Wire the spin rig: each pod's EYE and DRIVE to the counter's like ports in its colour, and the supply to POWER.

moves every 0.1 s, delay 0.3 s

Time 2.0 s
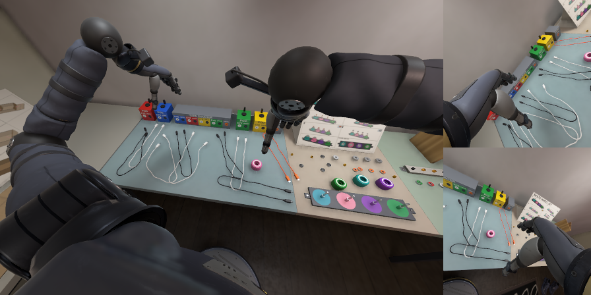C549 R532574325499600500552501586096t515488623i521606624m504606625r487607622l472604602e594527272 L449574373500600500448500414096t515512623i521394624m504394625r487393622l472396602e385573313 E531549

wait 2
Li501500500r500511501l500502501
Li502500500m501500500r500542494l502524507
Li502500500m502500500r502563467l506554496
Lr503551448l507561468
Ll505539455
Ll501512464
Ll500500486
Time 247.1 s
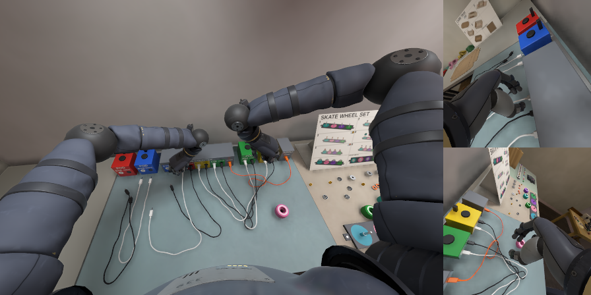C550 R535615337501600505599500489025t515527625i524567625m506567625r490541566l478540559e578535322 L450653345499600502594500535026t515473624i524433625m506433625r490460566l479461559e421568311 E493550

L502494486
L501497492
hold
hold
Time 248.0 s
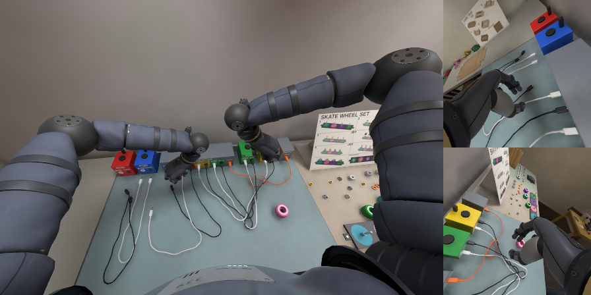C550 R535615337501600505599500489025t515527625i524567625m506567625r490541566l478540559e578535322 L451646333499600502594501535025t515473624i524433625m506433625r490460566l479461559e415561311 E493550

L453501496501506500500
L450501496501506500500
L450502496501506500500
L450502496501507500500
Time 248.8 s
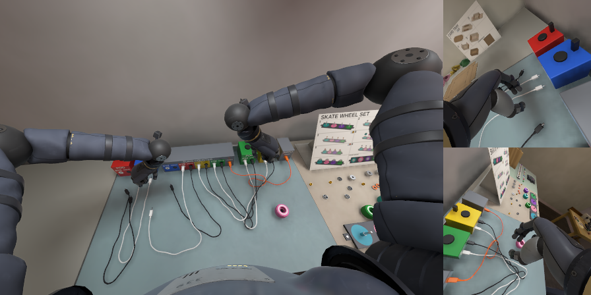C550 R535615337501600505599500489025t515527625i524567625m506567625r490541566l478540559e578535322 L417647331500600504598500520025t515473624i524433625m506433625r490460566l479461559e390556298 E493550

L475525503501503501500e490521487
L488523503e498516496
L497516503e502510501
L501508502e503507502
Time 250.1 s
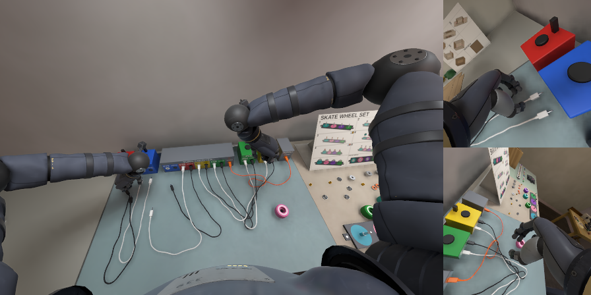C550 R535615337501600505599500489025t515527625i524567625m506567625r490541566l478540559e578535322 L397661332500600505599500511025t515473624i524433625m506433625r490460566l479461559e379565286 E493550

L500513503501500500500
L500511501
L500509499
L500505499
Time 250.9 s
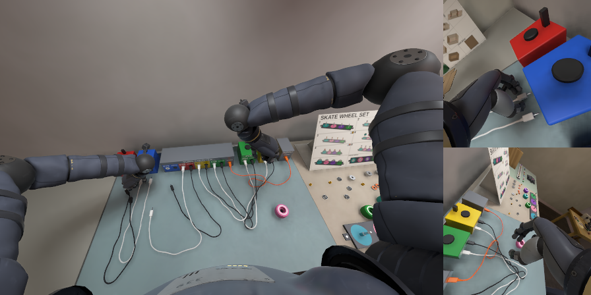C550 R535615337501600505599500489025t515527625i524567625m506567625r490541566l478540559e578535322 L397670338499600509599500515025t515473624i524433625m506433625r490460566l479461559e384571290 E493550

Lt500496500i500503500m500503500
Li500504500m500504500
L500500500t500496500i500504500
Lt500496500i500504500m500504500
Lt500496500i500504500m500504500
Lt500496500i500504500
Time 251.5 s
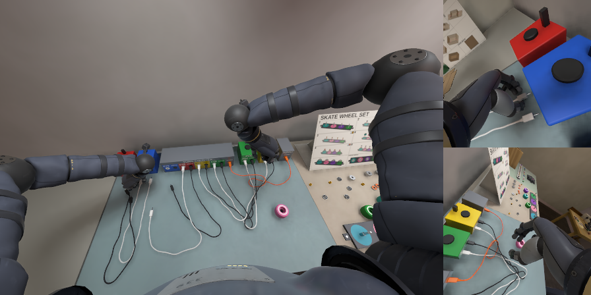C550 R535615337501600505599500489025t515527625i524567625m506567625r490541566l478540559e578535322 L397670338499600509599500514020t515471624i524436625m506436625r490460566l479461559e384571290 E493550

Lt500496500i500504500m500504501
Lt500496500i500504500m500504501
Lt500499500i500501500m500499500
Lt501493498i499502499m500501499r500500499l500500499
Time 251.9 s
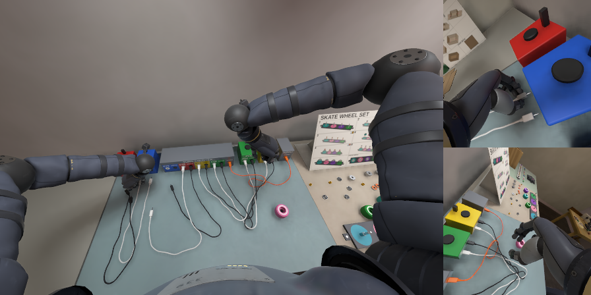C550 R535615337501600505599500489025t515527625i524567625m506567625r490541566l478540559e578535322 L397670338499600509599500514012t515467624i524440625m506440625r490460566l479461559e384571290 E493550

Lt501486495i499505498m499504497r500500497l500500497
Lt502483494i498508497m499507497l501500497
Lm499508497r500500497
Lt501490497i499507498m500506498r500500497l501499498
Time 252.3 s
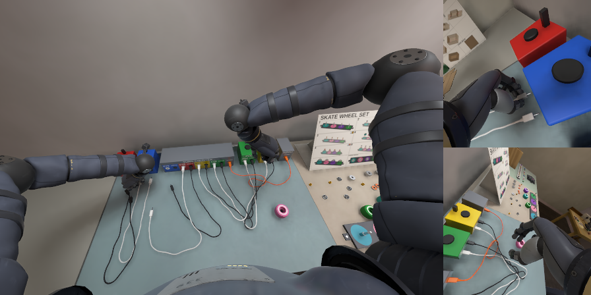C550 R535615337501600505599500489025t515527625i524567625m506567625r490541566l478540559e578535322 L397669338499600509599500514010t515466625i524442626m506441625r490460566l479461559e383571290 E493550

Ll501499498
Lr500500497l500500498
Li499506498m500505498r500500497l500500498
hold
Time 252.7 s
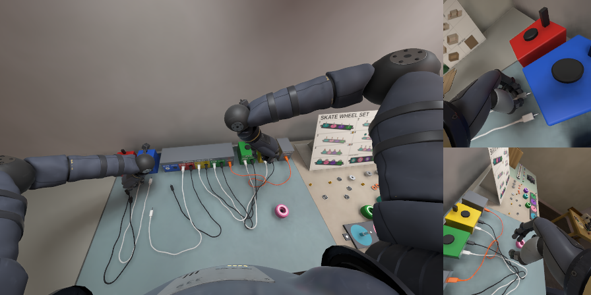C550 R535615337501600505599500489025t515527625i524567625m506567625r490541566l478540559e578535322 L397670338499600509599500515007t515463624i523442625m506442625r490460562l479460556e384571290 E493550

L500499500r500499497l500499498
L500495499
L500490498
L500484497r499499499l500499499
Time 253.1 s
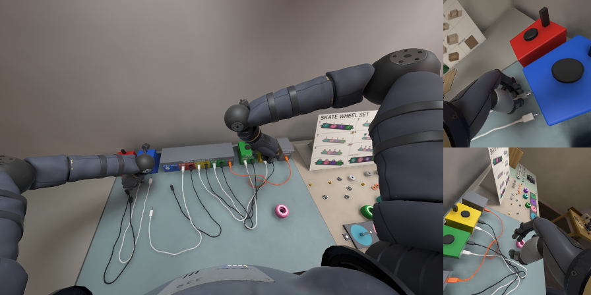C550 R535615337501600505599500489025t515527625i524567625m506567625r490541566l478540559e578535322 L397670338499600509599500515007t515464624i524442625m506442625r490460559l479460553e384571290 E493550

L500481497
L501487497
Lr500498499
hold
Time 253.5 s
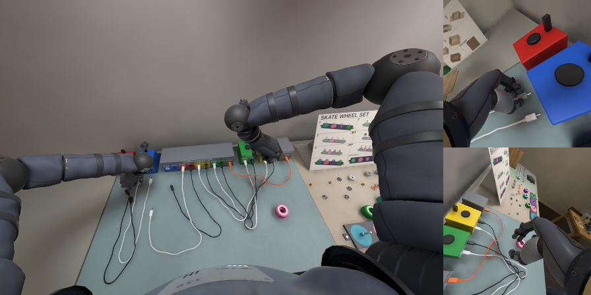C550 R535615337501600505599500489025t515527625i524567625m506567625r490541566l478540559e578535322 L397665337499600509599500515007t515464624i524442625m506442625r490459557l479459552e382568289 E493550

hold
hold
L501488497500499500500
L503476493
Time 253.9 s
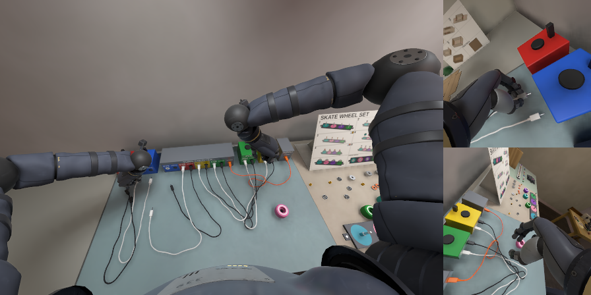C550 R535615337501600505599500489025t515527625i524567625m506567625r490541566l478540559e578535322 L397662336499600509599500515007t515464624i524442625m506442625r490457556l478458551e380567288 E493550

L512469489501498500500
L524468485501497500500
L536476486502496500500t502488496i498507497e507492509
L544488488502496500500t503487495m500506497e516498518
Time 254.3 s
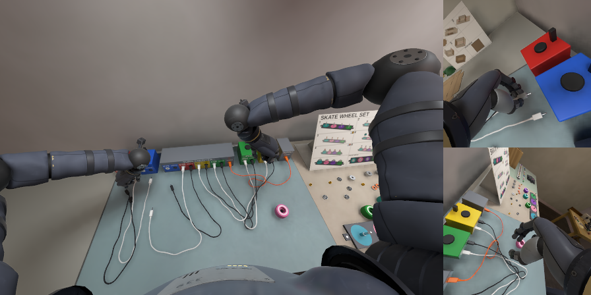C550 R535615337501600505599500489025t515527625i524567625m506567625r490541566l478540559e578535322 L397657335499600509599500515007t515464624i524442625m506442625r490457556l478458551e379564286 E493550

L548499490501496500500t503485495i498508497m500507497
L547507491501496500500t503484494
L540516491501496500500t502487496i499507498
L530520493501497499500t502490497i499506498m499505498
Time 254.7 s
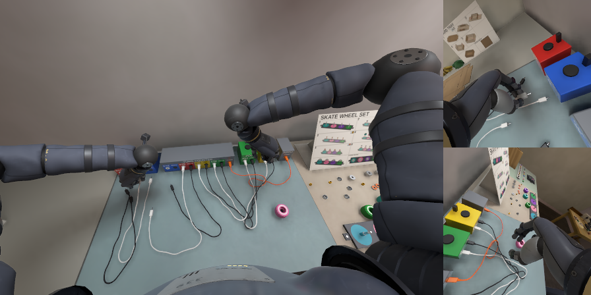C550 R535615337501600505599500489025t515527625i524567625m506567625r490541566l478540559e578535322 L409647330499599512598499520007t515464624i524443625m506442625r490457556l478458551e381560290 E493550

L518519495
L509514497
L503508499500500500500m500505498
L501504500
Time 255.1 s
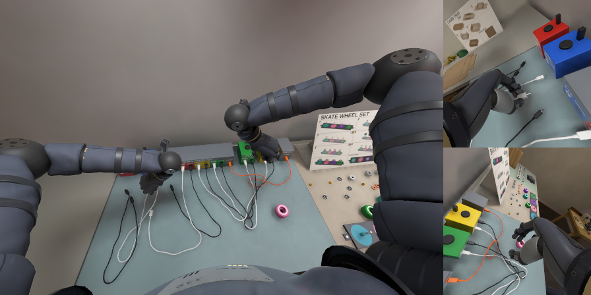C550 R535615337501600505599500489025t515527625i524567625m506567625r490541566l478540559e578535322 L428651326498599514597499526007t515464624i524442625m506442625r490457556l478458551e392567298 E493550

hold
hold
hold
L499502510499500500500
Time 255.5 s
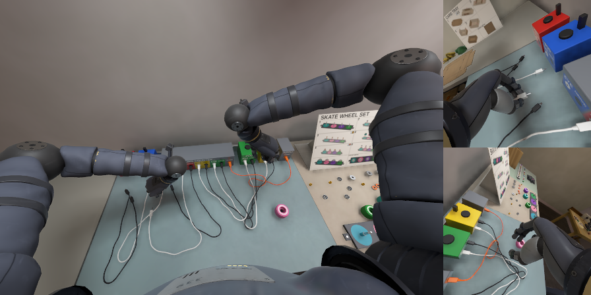C550 R535615337501600505599500489025t515527625i524567625m506567625r490541566l478540559e578535322 L432657325498599514596498526007t515464624i523442625m506442625r490457556l478458551e395571299 E493550

L498505519497501499500
L498506521496501499500
L498505521496502500500
L497506524496502500500
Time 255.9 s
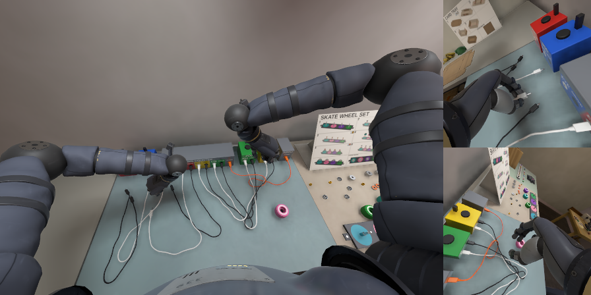C550 R535615337501600505599500489025t515527625i524567625m506567625r490541566l478540559e578535322 L432657328498599513596498526007t515464624i523442625m506442625r490457556l478458551e396571300 E493550

L497507526496502500500
L497505523497501500500
L498502518
L499500512t501489497
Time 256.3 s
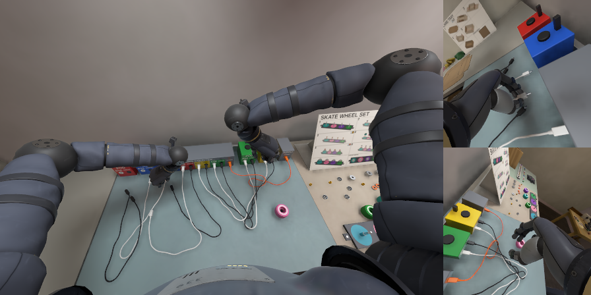C550 R535615337501600505599500489025t515527625i524567625m506567625r490541566l478540559e578535322 L431660336499600507597499524007t515464624i523442625m506442625r490457556l478458551e400571302 E493550

L499500508
L499500505
L500500504
L500499503
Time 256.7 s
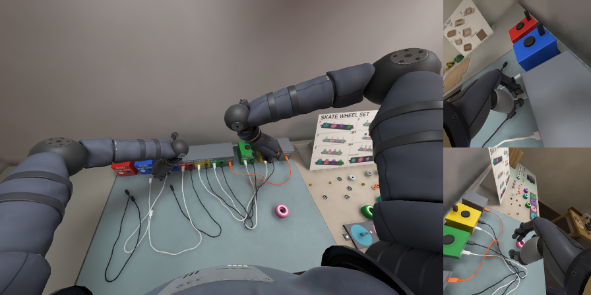C550 R535615337501600505599500489025t515527625i524567625m506567625r490541566l478540559e578535322 L430661344499600504597500523007t515464624i523442625m506442625r490457556l478458551e404573304 E493550

L499499503
L499500505500499500500
L500500507500498500500
L501500509500496500500t503489496i499506498m500506497
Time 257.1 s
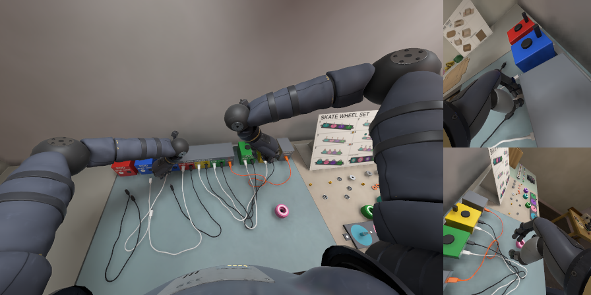C550 R535615337501600505599500489025t515527625i524567625m506567625r490541566l478540559e578535322 L430661346499600504597500523007t514464624i523442625m506442625r490457556l478458551e405573305 E493550

L502500511500495500500t504487496i499507498m500507497
L502501512501494500500t504486495i499508497m500508496
L502501513501494499500t505486495m500510495
R501501502 L502501514501495499500i498509497
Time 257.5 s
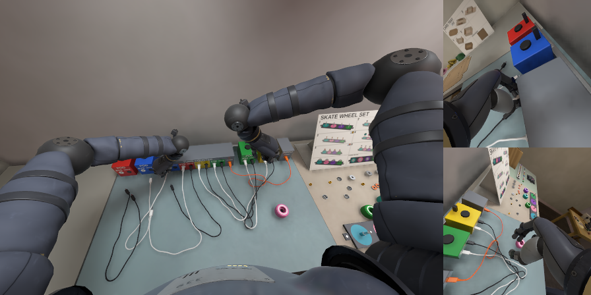C550 R535615337501600505599500489025t515527625i524567625m506567625r490541566l478540559e578535322 L429661349499600503596500528007t513463624i523442625m506441625r490457556l478458551e407573306 E493550

L502502513501495500500m500509496
L501501514502498500500t504485495i499508497
L501501515502502500500
L501500516502500500500
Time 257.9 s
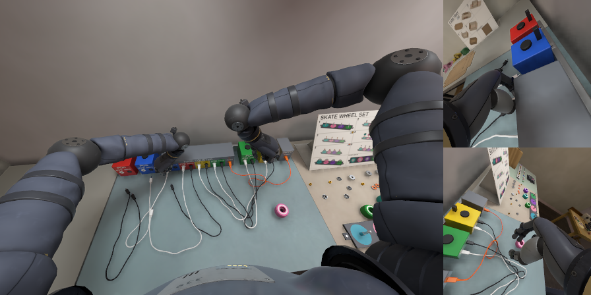C550 R535615337501600506599500489025t515527625i524567625m506567625r490541566l478540559e578535323 L430662351499600503593500536007t512462623i523442625m506439625r490457556l478458551e410575308 E493550

L502499514501495499500
L502499514
L501499515500499500500
hold
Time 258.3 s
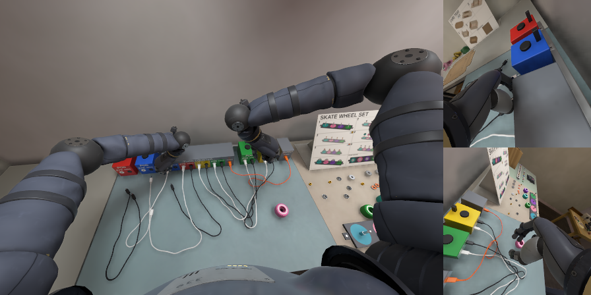C550 R535615337501600506599500489025t515527625i524567625m506567625r490541566l478540559e579535323 L430662353498600504593500538006t507460622i524442625m507437626r490457556l478458551e411575308 E493550

hold
L501500510500503500500
L500500505500506500500
R499502504 L498500501499510500500
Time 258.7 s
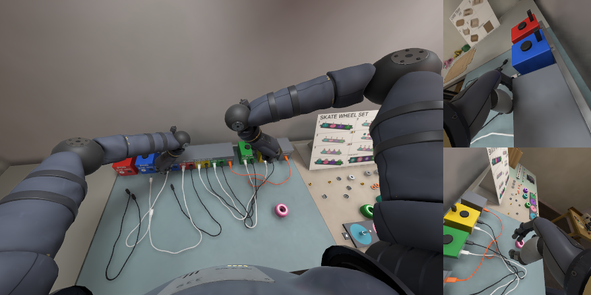C550 R535615337501600506599500489025t515527625i524567625m506567625r490541566l478540559e579535323 L430662353498600504592500539006t507459622i524441625m507437626r490457556l478458551e411576309 E493550

L497500498499512500500
R500500501 L498499497500508500500
L499500497500503500500t505486495m499509497
L499500497
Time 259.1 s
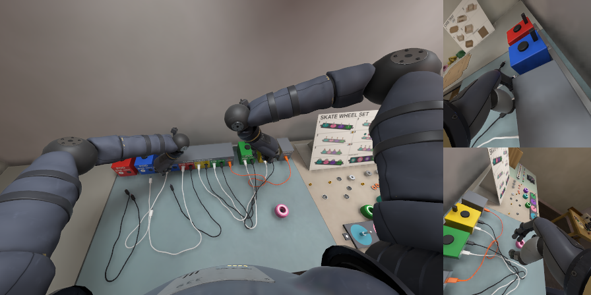C550 R535615337501600505599500489025t515527625i524567625m506567625r490541566l478540559e578535322 L430662351499600505595500530006t509461623i524441625m507438626r490457556l478458551e408574306 E493550

hold
L499500498t503484494i498508497m499507496
hold
L499500498t502488496i498505498m500505498
